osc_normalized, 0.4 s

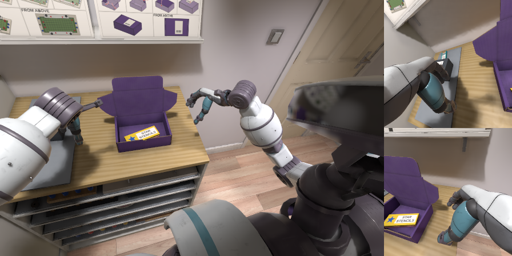R 657 -32 1019, 3 50 -86, 100 -6 -1, 90, tips 21 3 153, 30 113 155, 6 113 154. L 637 453 1019, -1 0 -100, -89 -46 1, 69, tips 21 -13 153, 30 -103 155, 5 -103 155. Base. Camera 80 272 1630, 59 -32 -74, -33 -93 14

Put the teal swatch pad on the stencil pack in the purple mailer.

[0.000, 0.000, 0.000, 0.000, 0.000, 0.000, -0.50, 0.000, 0.000, 0.000, 0.000, 0.000, 0.000, 0.000, 0.000, 0.000, 0.302, 0.449, 0.040, 0.023, -0.037, 0.196, -0.16, 0.000, 0.000, 0.000, 0.000, 0.000, 0.000, 0.000, 0.000, 0.000, 0.000, 0.000, 0.000]
